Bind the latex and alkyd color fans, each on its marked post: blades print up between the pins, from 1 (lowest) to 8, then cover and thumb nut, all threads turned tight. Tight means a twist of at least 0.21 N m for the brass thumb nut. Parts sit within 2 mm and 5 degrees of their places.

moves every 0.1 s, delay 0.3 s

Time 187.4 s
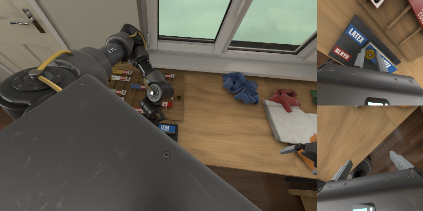C560 R642644266500600500577500436110e646550211 L492669314500600500591500541029e470579367 E540560

L501500498500526500500
hold
hold
hold
L501500498499499500510
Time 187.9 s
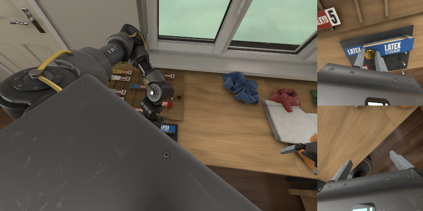C560 R642644266500600500577500436110e646550211 L492669314500600501585500447029e470579367 E540560

hold
hold
hold
hold
hold
hold
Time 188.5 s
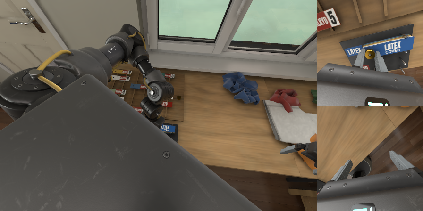C560 R642644266500600500577500436110e646550211 L492669314500600500584500445029e470579367 E540560

hold
L499500500500487500500
L499500500500464500500
L499500500500446500500e502497500
L500500500500440500500
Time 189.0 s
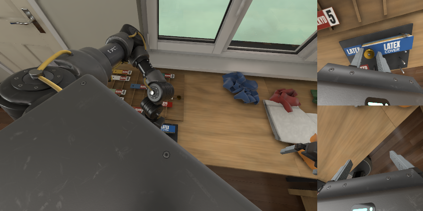C560 R642644266500600500577500436110e646550211 L492669314500600500584500445039e470579367 E540560

L501499500500439500500
L500500500500438500500
L500500500500439500500
L500500500500439500500e502498500
L500500500500439500500
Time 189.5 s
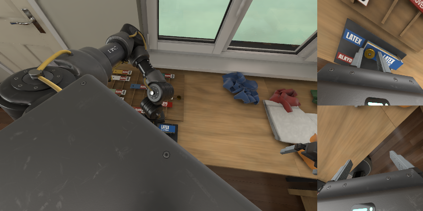C560 R642644266500600500577500436110e646550211 L492669314500600500598500518039e470579367 E540560

L500500500500439500500
L500500500500439500500
L500499500500438500500e502498500
L500500500500439500500
L500500500500439500500
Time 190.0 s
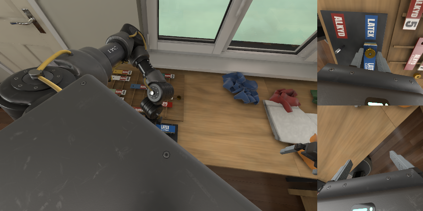C560 R642644266500600500577500436110e646550211 L492669314500600500530500595039e470579367 E540560

L500500500500439500500
L500500500500439500500e503498500
L500500500500439500500
L500500500500440500500
L499500500500440500500
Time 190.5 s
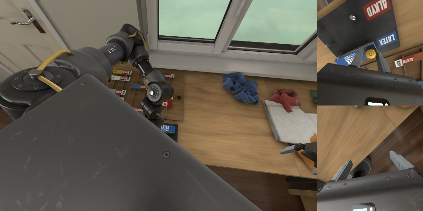C560 R642644266500600500577500436110e646550211 L492669314500600500421500562039e470579367 E540560

L499500500500439500500
L500499500500439500500e503497501
L500500500500439500500
L500500500500439500500
L500500499499438500500
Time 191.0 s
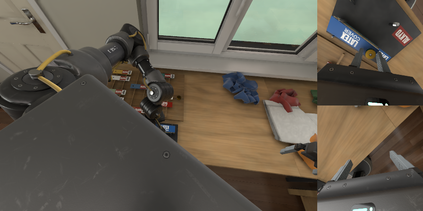C560 R642644266500600500577500436110e646550211 L492669314500600500405500469039e470579367 E540560

L500500499499452500461
L500500500500475500500
hold
hold
L500499500500513500500e503497500
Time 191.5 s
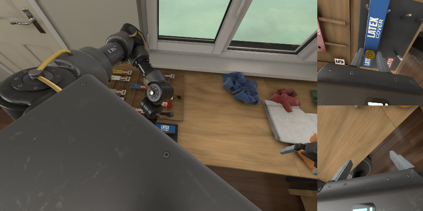C560 R642644266500600500577500436110e646550211 L492669314500600500488500401037e470579367 E540560

L500500500500535500500
L500500500500553500500
L500500500500559500500
L500500500500560500500e502498500
L500500501500560500500
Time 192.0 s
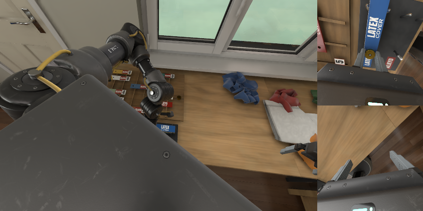C560 R642644266500600500577500436110e646550211 L492669314500600500482500402029e471578368 E540560

L501500501500560500500
L501500501500561500500
L501500501501561500500
L501500501501560500500e503499501
L502500501500559500500
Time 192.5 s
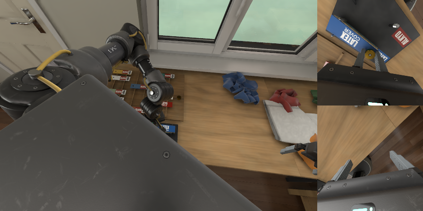C560 R642644266500600500577500436110e646550211 L492669314500600500403500476029e470578368 E540560

L502500501500560500500
L502500501500561499500
L502500501500560499500e501499499
L503500501500556499500
L503499500500551499500
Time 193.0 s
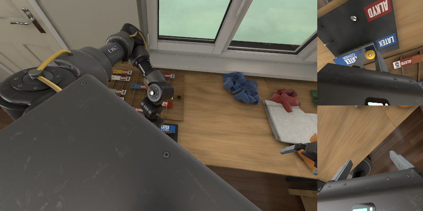C560 R642644266500600500577500436110e646550211 L491669314499600500433500574029e471579367 E540560

L503499500500547499500
L503499500500547499500
L502499500500547500500
L500499500500546500500e500498500
L500500501500546500500
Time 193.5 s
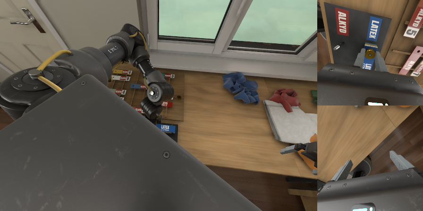C560 R642644266500600500577500436110e646550211 L492669314500600500522500597029e471579367 E540560

L500500501500547500500
L501500501500547500500
L501500501500546500500
L501500501500536500500e501498501
L501500501500520499500
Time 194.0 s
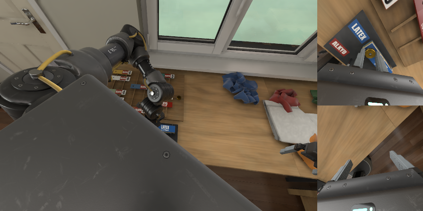C560 R642644266500600500577500436110e646550211 L492669314500600500586500551030e470579367 E540560

hold
hold
hold
L501499500500500500521
hold
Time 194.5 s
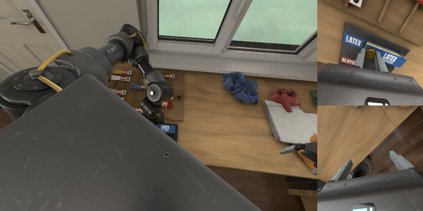C560 R642644266500600500577500436110e646550211 L492669314500600500600500504029e470579367 E540560

hold
L501500500
hold
hold
L499496500
L499489500
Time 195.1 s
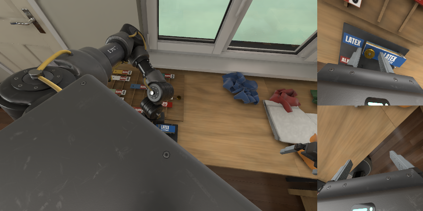C560 R642644266500600500577500436110e646550211 L492669314500600500600500504050e470579367 E540560

L495484503500488500500
L487483509500468500500
L479488515500453500500
L474495519500447500500e458487508
L472500520500447500500e452488506
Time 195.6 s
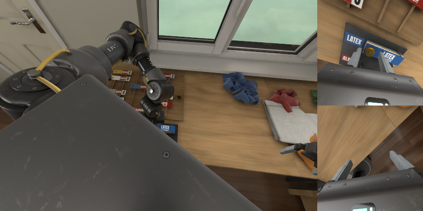C560 R642644266500600500577500436110e646550211 L491666314500600500600500510050e470576368 E540560

L472502520500447500500
L473504520500447500500
L472505520500446500500
L472505520500447500500
L472505520500447500500
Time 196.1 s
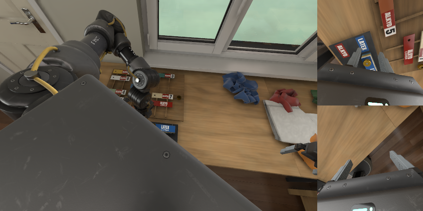C560 R642644266500600500577500436110e646550211 L480662322500600500562500578050e448569372 E540560

L473505520500447500500e454490488
L473505519500447500500e459489487
L473505519500447500500
L472505520500447500500
L472505520500447500500
